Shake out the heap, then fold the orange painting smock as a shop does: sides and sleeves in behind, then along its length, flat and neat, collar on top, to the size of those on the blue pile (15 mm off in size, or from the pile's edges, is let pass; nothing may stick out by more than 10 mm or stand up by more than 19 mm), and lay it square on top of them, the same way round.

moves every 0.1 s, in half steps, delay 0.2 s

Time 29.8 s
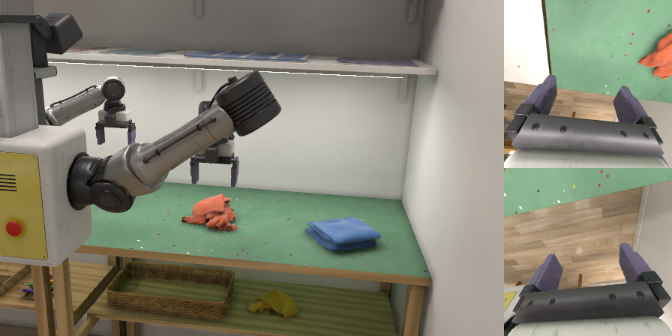C517 R477606568500600500599500486094e499540492 L388605655500600500599500486094e319592628

hold
B500497500
B500488500
B500476500
B500463500
B500452500
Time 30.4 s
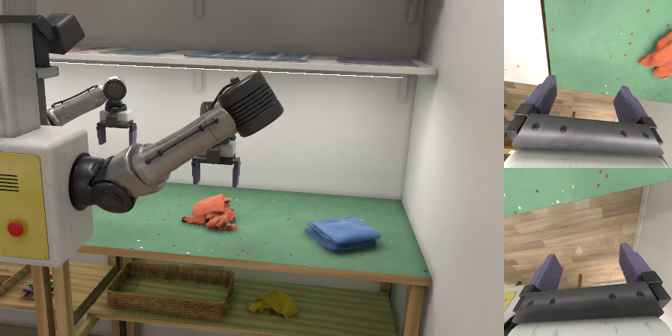C517 R481607567500600500599500486094e503540491 L392605654500600500599500486094e323592627

B500444500
B500439501
B500435501
B500433501
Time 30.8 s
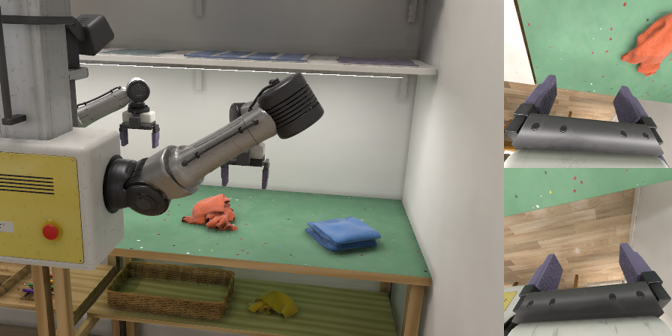C517 R504607564500600500599500486094e526540488 L415605651500600500599500486094e346592624

B500434500
B500438500
B500443500
B500451500
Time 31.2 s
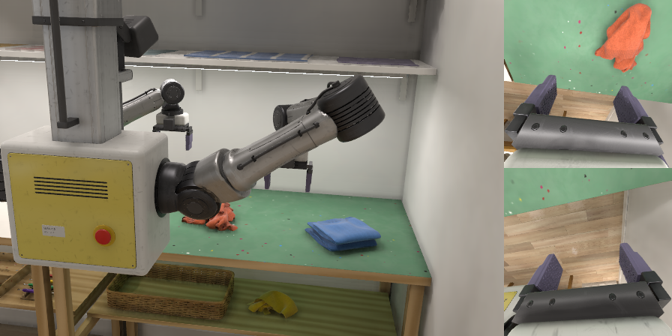C517 R528606561500600500599500486094e547540485 L440605648500600500599500486094e367592621

B500461500
B500473500
B500485500
hold
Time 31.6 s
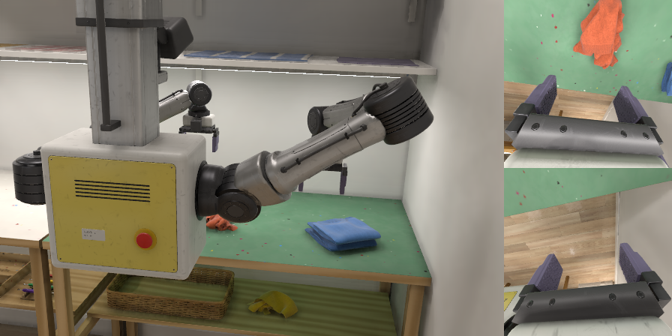C517 R549606558500600500599500486094e570540482 L461605645500600500599500487094e391592618

hold
hold
hold
hold
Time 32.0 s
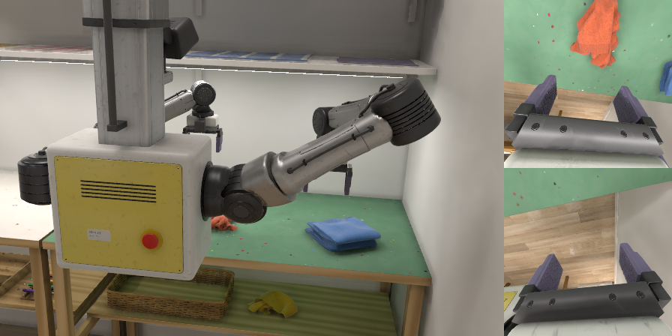C517 R549607558500600500599500486094e572540482 L461605645500600500599500487094e392592617

hold
hold
L482510494500516500497e476500503
L465518488500532500494e449498505
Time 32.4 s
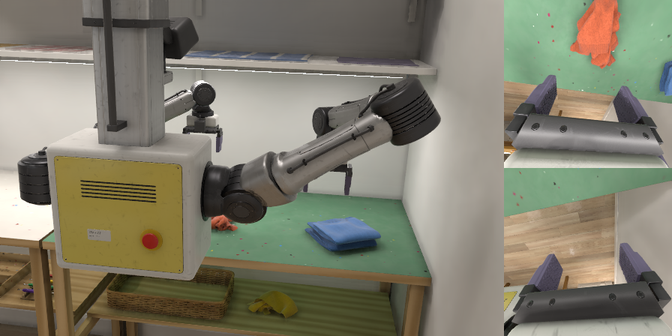C517 R550606558500600500599500486094e572540482 L461605645500600500599500487094e392592617

Re500498500 L454522486500538500500e437492503
L457522486500538500491e439490500
L458522485500538500500e443486499
Re500500500 L458522485498538501497e444486496
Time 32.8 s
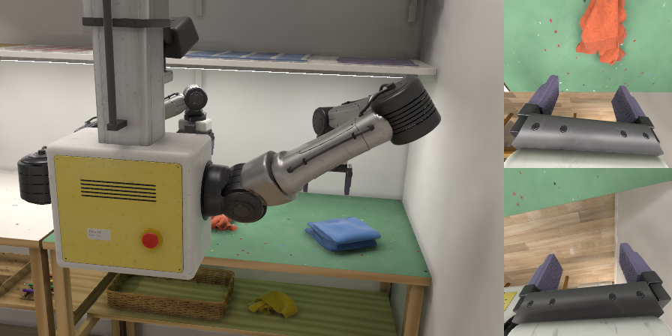C517 R550607558500600500599500486094e571540482 L453609642500600501593500462084e380590618

L458522485500536500500e446484495
Re500506500 L457526486500536500497e446490493
L458520485500538500500e444480489
Re499506498 L457524486498538501497e449488489
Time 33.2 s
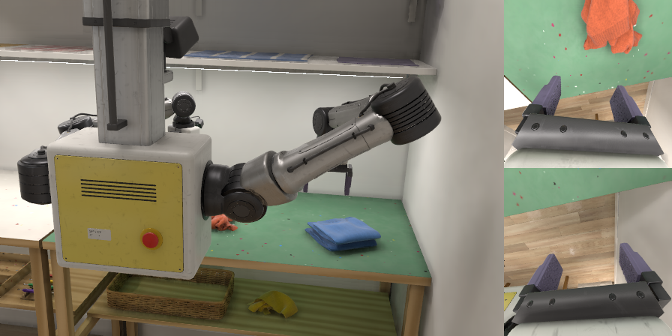C517 R550606558500600500599500486094e572539482 L445613639500600501581500441078e371589617

L457518486498538501500e452498490
L459522487499538498497e453506489
Re500502500 L459526487500538500500e456516489
L456522485500538500497
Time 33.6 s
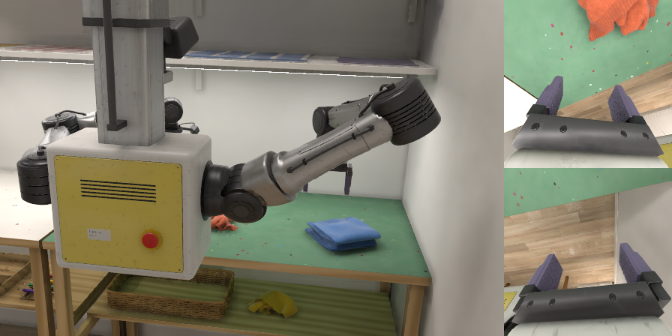C517 R550607558500600500599500486094e572540482 L435619636500600500558500419072e357587615

L458520485500538500500
L459524487498536501497
L458522485498536501500
L457524486500538500497
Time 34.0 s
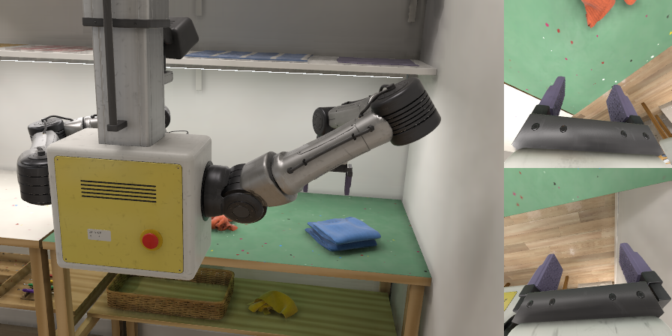C517 R550607558500600500599500486094e572540482 L427623633500600500537500407066e350590612

L457522486500538500500
L457522486500538500497
L458522485500536500500
L461522486500534500500
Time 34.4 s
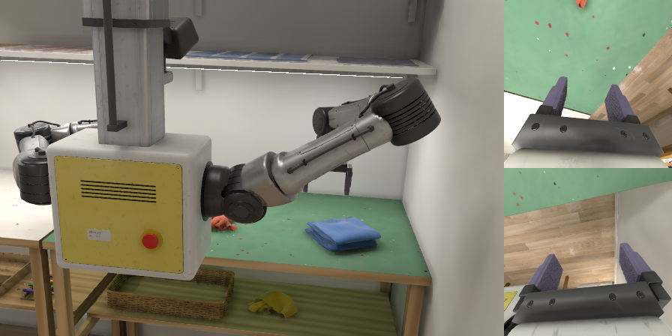C517 R550606558500600500599500486094e572540482 L417628630500600500506500400060e339594608

L476514491500522500500
hold
hold
L501500502
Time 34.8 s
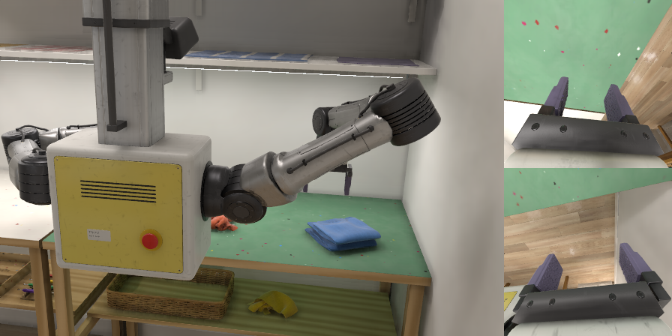C517 R550607558500600500599500486094e572540482 L412631628500600500490500401060e334596605

hold
R500502500
R503504501501498502500
R505508504504496502500e512520497
R506512506504494502500e520530498
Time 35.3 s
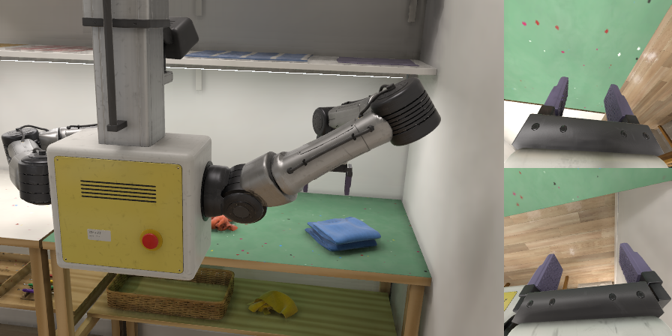C517 R550607558500600500599500487094e572540482 L412631628500600500490500401060e334596605

R507520508504490502500e524538502
R509524511505488504500e529548501
R509528515508486505500e533558504
R507532519508482505500e535566507
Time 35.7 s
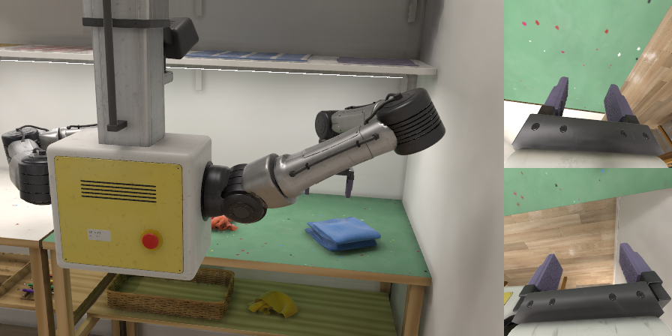C517 R551610559498600503600503493094e577548482 L412631628500600500490500401060e334596605

R503538524508478505500e537574515
R498544532510476505500e537582522
R492546537512474504500e535586530
R486548543511472503500e533594543
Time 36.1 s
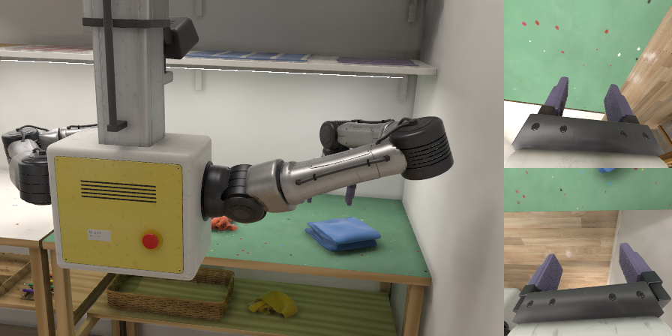C517 R552617564493599508600507507094e584564484 L412631628500600500490500401060e334596605

R479546550513468502500e528590551
R470546558514464501500e522590564
R458544563515462498500e518588576
R450540568516460495500e511588584
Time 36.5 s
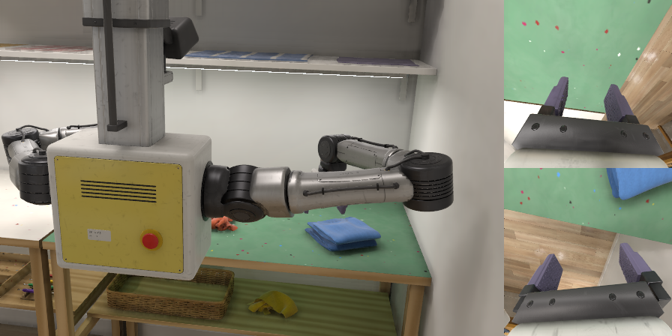C517 R550626572488598514596508526094e590578491 L412631628500600500490500401060e334596605

R442534570515460493500e505578593
R432528574516458492500e494568602
R424520574519456489500e485556610
R417516571519454486500e479548608
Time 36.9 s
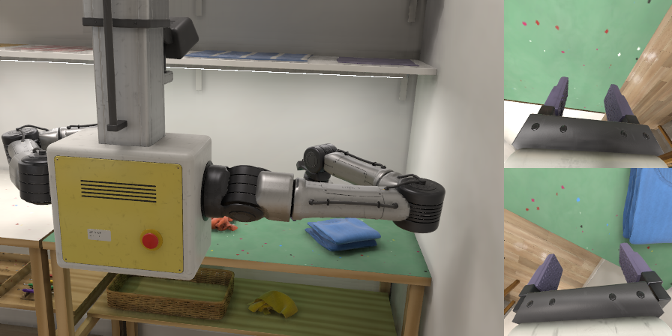C517 R538635588486597521583500556094e591600515 L412631628500600500490500401060e334596605

R415508568521454485500e469536610
R413502565520456483500e465526608
R412494560521458480500e459514607
R409490555523460479500e454506602
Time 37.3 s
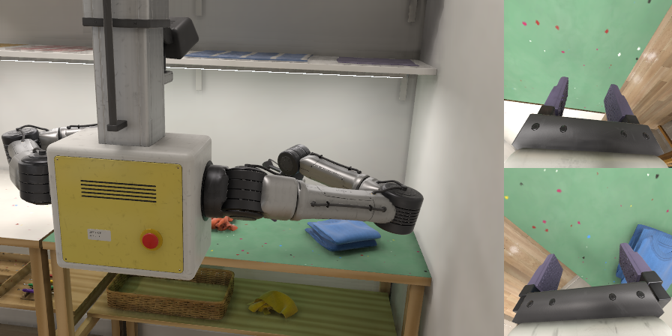C517 R522638602487595530562485577094e587607533 L412631628500600500490500401060e334596605

R411486547521462480500e452498595
R416484539521464480500e451490586
R425484534520466479500e451488577
R430484528518470480500e454484567
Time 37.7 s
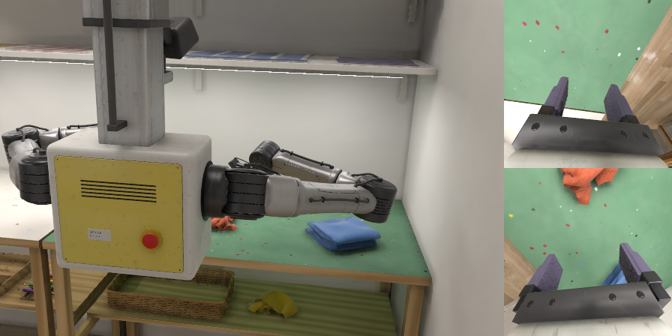C517 R504636613490591540533465588094e578609554 L412631628500600500490500401060e334596605

R436484522517474482500e454484559
R445484517515478486500e461484547
R454486514513482487500e467482539
R464490510510486489500
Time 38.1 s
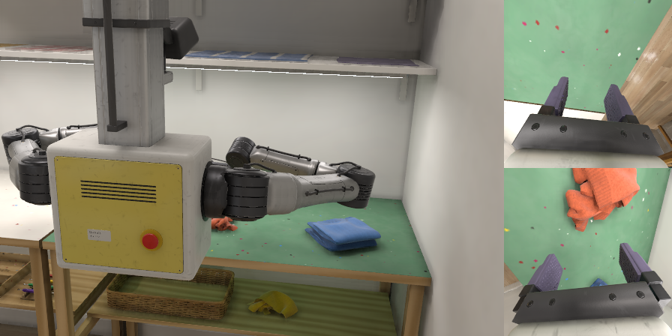C517 R487632620493585552504449586094e566605572 L412631628500600500490500401060e334596605

R474492507508490493500 L500498500
R483494503504494495500
hold
R498500501502498499500
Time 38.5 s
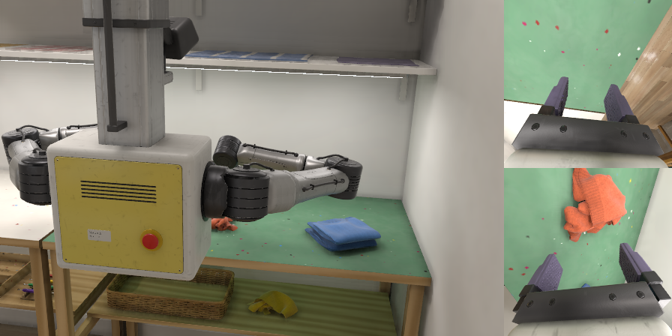C517 R480631622494582556493443582094e562603576 L412631628500600500490500401060e334596605

hold
hold
R495518515503500501489
R490534530508500502478
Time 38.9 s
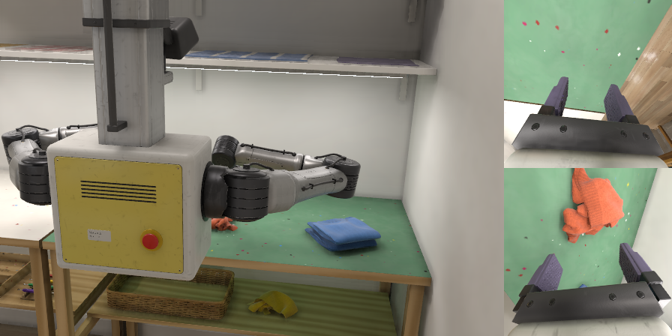C517 R479630622494582557491442581094e561603577 L412631628500600500490500401060e334596605

R487542536508500502500
R487540533510500501466
R489538532510500501500
R491536531510500501460
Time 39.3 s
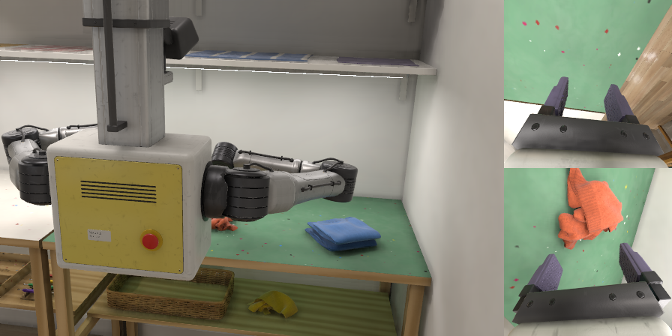C517 R477637628493579561492439579094e559608578 L412631628500600500490500401060e334596605

R491534531510500501460
R492534529510500501460
R492532526510500501460
R496530524508500502463
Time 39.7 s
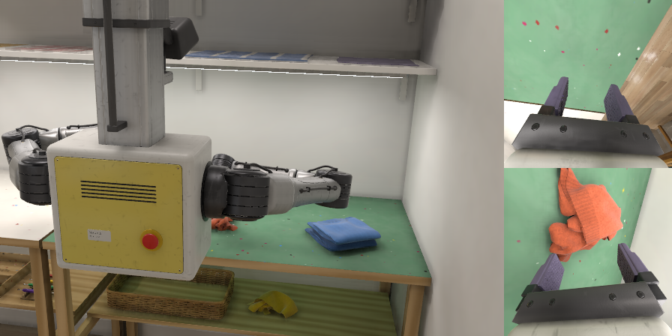C517 R475645635493574567492433574080e556614579 L412631628500600500490500401060e334596605

R497528523505500501500e492510502
R496526521
R498526520
R499524517
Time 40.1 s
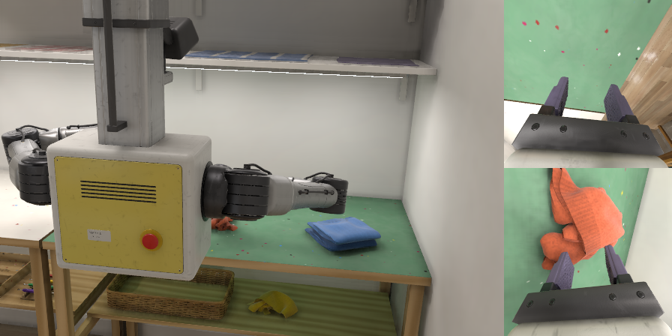C517 R474650639492571570493430571048e555616579 L412631628500600500490500401060e334596605

R499514510
hold
hold
R502506503
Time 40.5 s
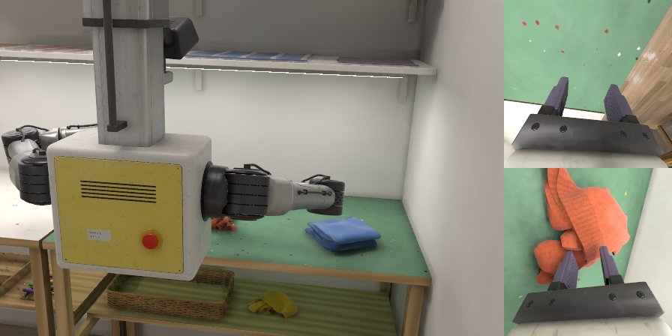C517 R474655643492571570493429570038e553618579 L412631628500600500490500401060e334596605

R501512506
R501514509
R499510510
R498504513
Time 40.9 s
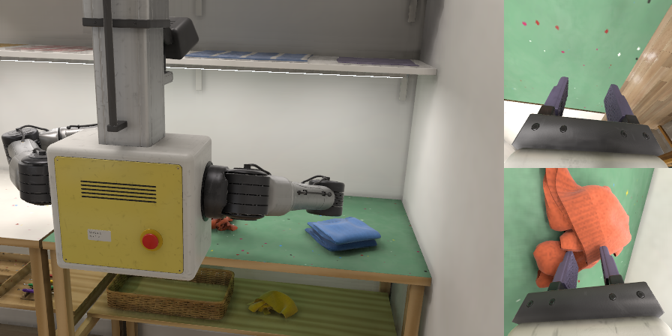C517 R474657644492571570492429570038e553619579 L412631628500600500490500401060e334596605

R498500513
R499498514
R498500515
R497498518
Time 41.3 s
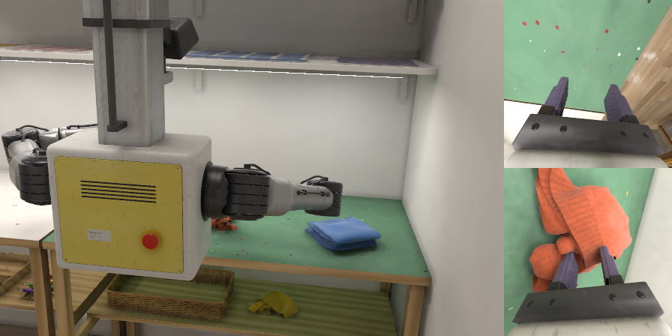C517 R474657647492571570492429570038e552619580 L412631628500600500490500401060e334596605

R497496518
hold
hold
hold
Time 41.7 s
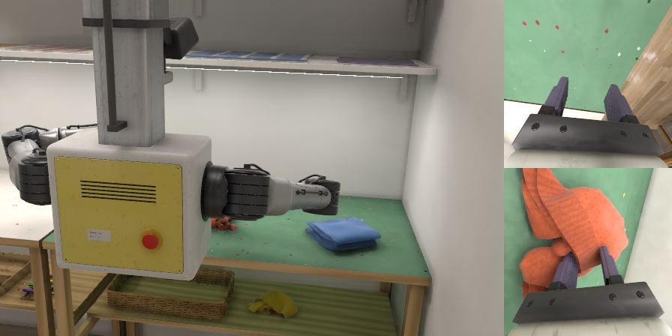C517 R473657650492571570492429570038e550619581 L412631628500600500490500401060e334596605

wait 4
R499500503500500500490
R500500507500500500490
R498498508500500500490
R500498507500500500490
